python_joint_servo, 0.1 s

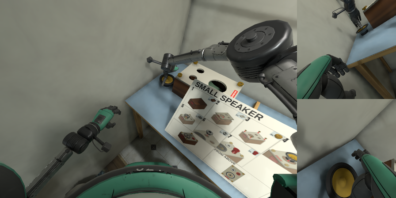R joints 96 7 -138 57 74 -46 96, 656 -130 55, 0 -1 -100, 90 -43 1, 96, tips 15 -36 106, 21 130 107, 4 131 108, -13 131 104, -31 125 84. L joints -31 35 -8 127 13 -23 10, 369 166 37, 39 -15 -91, -84 35 -41, 46, tips 15 -17 124, 21 -77 125, 4 -77 125, -13 -77 121, -27 -79 109. Torso joints 302. Base. Head 0 50. Camera 107 -10 571, 59 1 -81, 0 -100 -1
right.servo_j([1.677, 0.119, -2.412, 0.990, 1.293, -0.809, 1.667])
right.gripper.move(0.096)
right.move_thumb(0.015, -0.036, 0.106)
right.move_index(0.021, 0.130, 0.107)
right.move_middle(0.004, 0.131, 0.108)
right.move_ring(-0.013, 0.131, 0.104)
right.move_little(-0.031, 0.125, 0.084)
left.servo_j([-0.541, 0.603, -0.144, 2.214, 0.234, -0.398, 0.174])
left.gripper.move(0.046)
left.move_thumb(0.015, -0.017, 0.124)
left.move_index(0.021, -0.077, 0.125)
left.move_middle(0.004, -0.077, 0.125)
left.move_ring(-0.013, -0.077, 0.121)
left.move_little(-0.027, -0.079, 0.109)
torso.move(0.302)
base.move(0.000, 0.000, 0.000)
head.move(-0.002, 0.872)

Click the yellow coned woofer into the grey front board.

right.servo_j([1.650, 0.118, -2.398, 0.970, 1.272, -0.809, 1.668])
right.move_index(0.021, 0.131, 0.107)
right.move_ring(-0.013, 0.131, 0.105)
right.move_little(-0.031, 0.125, 0.083)
left.servo_j([-0.541, 0.603, -0.146, 2.209, 0.234, -0.395, 0.173])
left.move_index(0.021, -0.078, 0.126)
left.move_middle(0.004, -0.078, 0.125)
left.move_little(-0.028, -0.079, 0.109)
torso.move(0.303)
